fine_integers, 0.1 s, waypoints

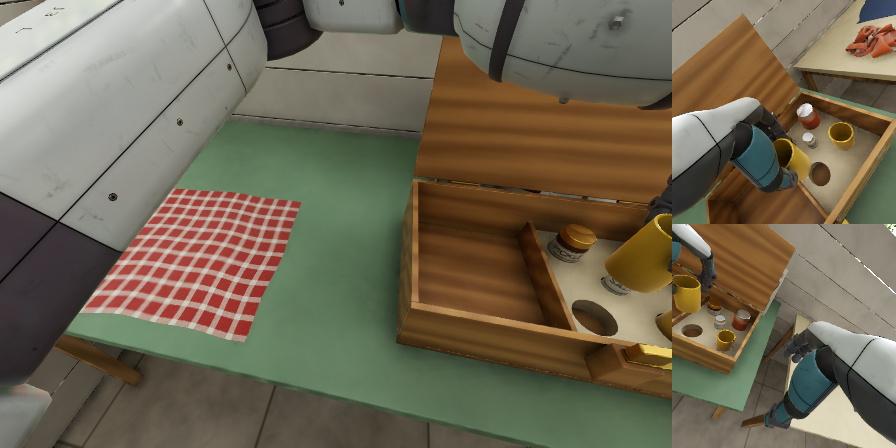R 418 -596 280, 0 0 -100, 100 -4 0, 100, tips 21 -2 154, 30 118 154, 6 118 154. L 559 -292 212, -1 1 -100, -95 31 1, 50, tips 22 -21 153, 31 -92 154, 6 -91 155. Base. Camera 251 23 443, 66 21 -72, 30 -95 0
41762,-59617,27970,22601,21810,-49,9994,2121,-228,15356,2984,11816,15449,586,11796,15445,55917,-29201,21213,18452,-25386,-148,5023,2209,-2084,15343,3051,-9158,15427,577,-9137,15487,0,0,0

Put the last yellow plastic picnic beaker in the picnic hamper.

41792,-59517,28076,22598,21812,-38,10025,2136,-262,15352,2981,11820,15446,587,11817,15446,55437,-31026,15813,18325,-25445,-18,3585,2339,-3792,15120,2995,-8162,15251,636,-8469,15260,1,-4,0
